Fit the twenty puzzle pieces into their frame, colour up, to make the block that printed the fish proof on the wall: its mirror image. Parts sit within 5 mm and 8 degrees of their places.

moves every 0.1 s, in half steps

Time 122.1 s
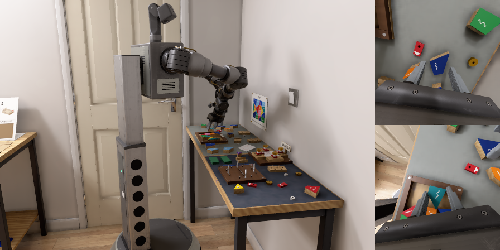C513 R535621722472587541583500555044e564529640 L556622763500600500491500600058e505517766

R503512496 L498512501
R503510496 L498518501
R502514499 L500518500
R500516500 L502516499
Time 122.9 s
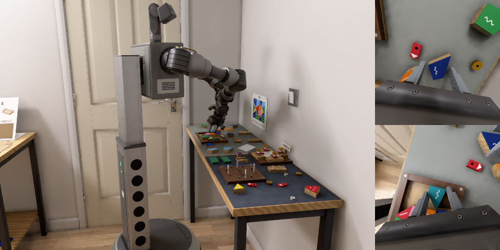C513 R535625722472587541583500555044e562532640 L556627763500600500491500600058e505521765

R500500500
hold
R500500500502500499510 L500498500498500501480
R500500500502500499506
hold
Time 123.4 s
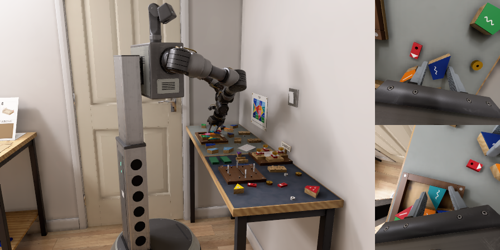C513 R535625722473587542583500555052e563533640 L556627763500600499491501600044e505522764

L499500498
hold
hold
R500488500 L499490498500502500494
R501470497500502500500 L499474498
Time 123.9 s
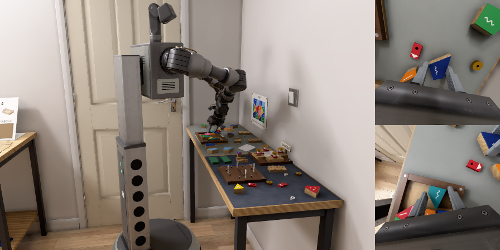C513 R535625722472587542583500555050e563532640 L555627763500600499492501600044e505521765

R509456482498508501510 L496458493502508499500
R518454455497516499500e538464455 L491454482500520500500
R532456424496522497500e550462429 L487456469500530500500
R539466403496528497500e552470407 L482464455500536500500
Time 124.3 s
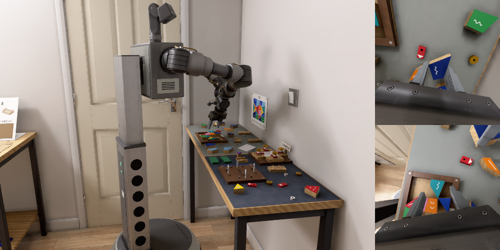C513 R539616714478587543588499547060e570526631 L554618760500600500504500600044e504514768

R544476391496530500500e548478398 L480474445500540500500
R541484388496530500500 L478480442498540501500
R540486387496530500500 L474486439498540501500
R536490387495528498500 L474492439500540500500
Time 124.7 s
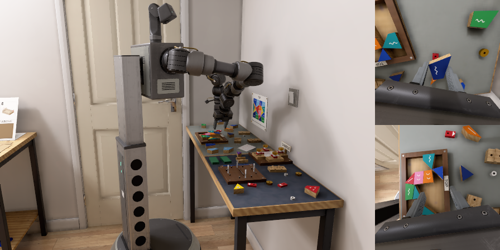C513 R547612692488589544596500527060e578522609 L550614748500600499532501595044e504508769

R535492385495528498500e518482397 L474496439500540500500
R532494384496530500500e512480398 L474496439500540500500
R532494384494530501500e506486394 L474498439500538500500
R529496383494530501500e500490391 L474500439500540500500
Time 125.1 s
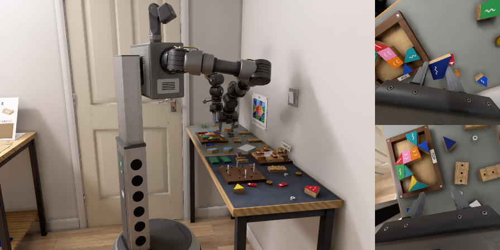C513 R554610668497590543600500506060e581519588 L544613736500600500557500582044e506506766

R527496382494530501500e494486389 L476500438498540501500
R523498379496530500500e485488387 L475500436498540501500
R519498379496530500500 L474498439500540500500
R517500380494530501500 L474498439500540500500
